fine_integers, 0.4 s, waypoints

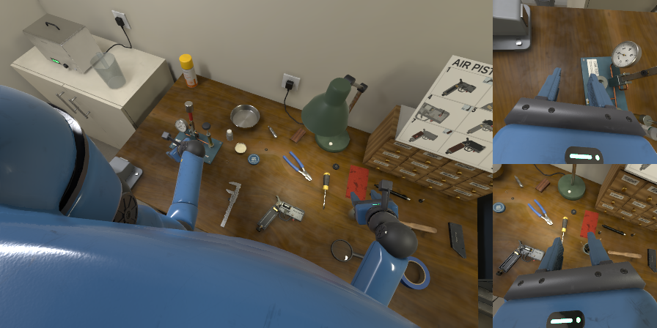R 434 -225 296, 70 8 -71, 37 -89 26, 47. L 441 494 119, 20 68 -71, 96 -28 0, 52. Base. Head 22 63. Camera 90 29 962, 42 16 -89, 37 -93 0
43415,-22485,29555,27362,6877,11430,4739,44079,49427,11904,-20354,-15246,-8421,5150,0,0,0,3753,10985

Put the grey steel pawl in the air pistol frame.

43383,-22808,29497,27385,6877,11463,4739,44040,49152,12079,-20328,-15220,-8449,5150,-753,-8687,913,3736,10979
